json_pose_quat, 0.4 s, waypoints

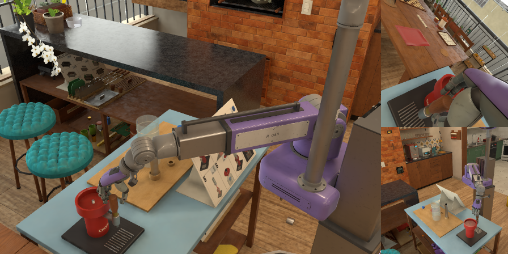R 400 625 219, -1 -2 -100, 78 63 -2, 38, tips 16 21 122, 21 75 122, 4 74 123, -13 73 120, -27 74 108. Base. Camera -422 1083 1096, 60 -59 -54, -70 -72 1
{"arm": {"position": [0.400, 0.625, 0.219], "rotation": [0.002, -0.430, -0.903, 0.010], "gripper": 0.038, "thumb": [0.016, 0.021, 0.122], "index": [0.021, 0.075, 0.122], "middle": [0.004, 0.074, 0.123], "ring": [-0.013, 0.073, 0.120], "little": [-0.027, 0.074, 0.108]}, "base": [0.000, 0.000, 0.000]}

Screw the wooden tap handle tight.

{"arm": {"position": [0.401, 0.624, 0.220], "rotation": [0.005, -0.043, -0.999, 0.005], "gripper": 0.039, "thumb": [0.015, 0.021, 0.122], "middle": [0.004, 0.075, 0.123], "ring": [-0.013, 0.075, 0.120], "little": [-0.028, 0.076, 0.108]}}
